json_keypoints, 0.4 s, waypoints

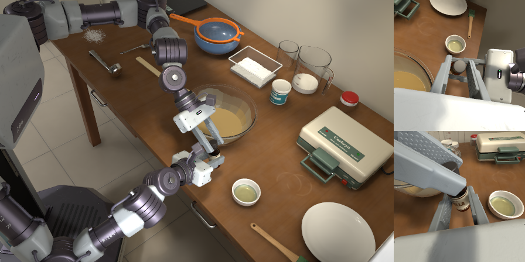R 631 37 89, 61 72 -34, 79 -59 18, 33. L 624 25 139, 62 -49 -62, -62 -79 0, 32. Camera 590 -590 912, -3 66 -76, 99 10 5
{"right": {"points": [557.3, -48.8, 129.4, 609.8, 52.4, 83.8, 651.3, 21.6, 93.4]}, "left": {"points": [549.6, 82.9, 213.2, 607.8, 4.1, 139.2, 640.2, 45.1, 139.3]}}

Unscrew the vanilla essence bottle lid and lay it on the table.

{"right": {"points": [557.3, -48.9, 129.6, 622.6, 42.9, 87.1, 638.4, 31.2, 90.7]}, "left": {"points": [554.7, 79.1, 221.9, 604.0, 1.6, 139.0, 641.3, 48.9, 138.9]}}
